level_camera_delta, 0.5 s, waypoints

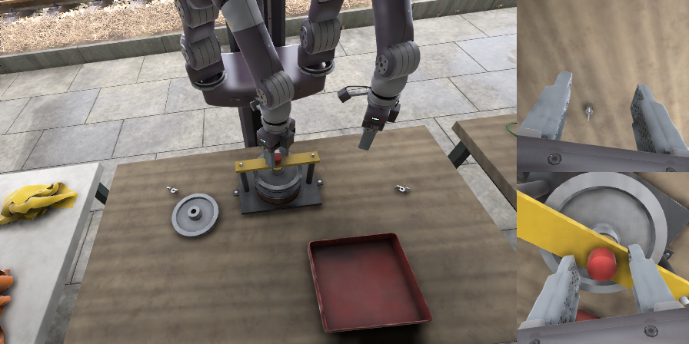R 9 550 449, 0 100 0, 70 0 72, 48. L 259 523 483, 0 100 1, 41 0 91, 58. Base. Camera 716, -7 81 59, 100 8 0

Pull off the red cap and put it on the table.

R500500500500500500452 L500500500500500500500 B500500500
